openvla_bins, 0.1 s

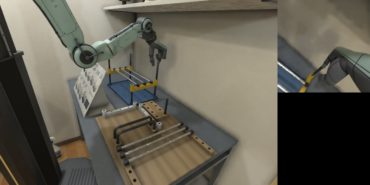R 113 -196 909, 0 86 51, 79 -31 52, 13, tips 20 33 148, 21 78 150, 8 52 89, -13 48 80. Base. Camera 524, 5 -88 -46

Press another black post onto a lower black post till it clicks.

127 129 129 128 128 128 29 128 128 128 128 128 128 128 128 128 128 128 128 128 128 128
